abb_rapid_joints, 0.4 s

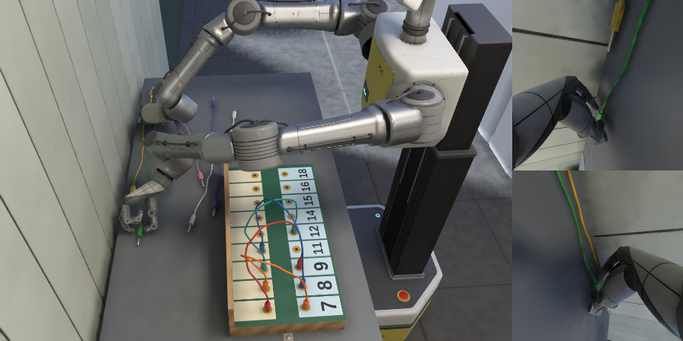R joints 95 24 -126 56 -119 61 -119, 798 -244 7, 4 -71 -71, 100 0 5, 11, tips 16 31 122, 18 70 124, 7 47 80, -11 43 71. L joints 87 30 -105 58 -134 70 -127, 800 249 11, 3 71 -71, -100 0 -4, 11, tips 17 -31 122, 18 -71 124, 7 -47 80, -11 -43 71. Torso joints 641. Base. Camera 533 1074 1056, -5 -71 -71, -100 6 0
T_ROB_R: MoveAbsJ [94.6,23.8,-125.6,56.2,-118.7,61.4,-119.3], vmax, fine, tool0;
T_ROB_R: g_MoveTo 11.2;
T_ROB_R: Set_thumb [16.5,31.1,122.4];
T_ROB_R: Set_index [18.3,70.2,123.7];
T_ROB_R: Set_middle [7.0,47.0,79.9];
T_ROB_R: Set_ring [-10.9,43.3,70.9];
T_ROB_L: MoveAbsJ [86.6,29.9,-104.6,58.3,-134.2,70.2,-127.2], vmax, fine, tool0;
T_ROB_L: g_MoveTo 11.3;
T_ROB_L: Set_thumb [16.5,-31.4,122.0];
T_ROB_L: Set_index [18.0,-70.6,123.7];
T_ROB_L: Set_middle [7.1,-47.3,80.4];
T_ROB_L: Set_ring [-10.5,-43.4,71.1];
Set_torso [641.1];
Set_base [0.0,0.0,0.0];

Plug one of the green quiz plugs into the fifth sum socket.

T_ROB_R: MoveAbsJ [94.1,23.5,-125.5,55.4,-118.7,61.1,-119.6], vmax, fine, tool0;
T_ROB_R: Set_thumb [16.8,30.9,122.5];
T_ROB_R: Set_index [18.3,69.8,123.1];
T_ROB_R: Set_middle [6.9,47.3,79.5];
T_ROB_R: Set_ring [-10.9,43.3,70.6];
T_ROB_L: MoveAbsJ [86.0,29.4,-104.8,57.6,-135.0,69.4,-126.8], vmax, fine, tool0;
T_ROB_L: g_MoveTo 11.2;
T_ROB_L: Set_thumb [17.1,-31.2,122.1];
T_ROB_L: Set_index [18.4,-70.4,123.8];
T_ROB_L: Set_middle [7.1,-47.5,80.4];
T_ROB_L: Set_ring [-10.3,-43.1,70.4];
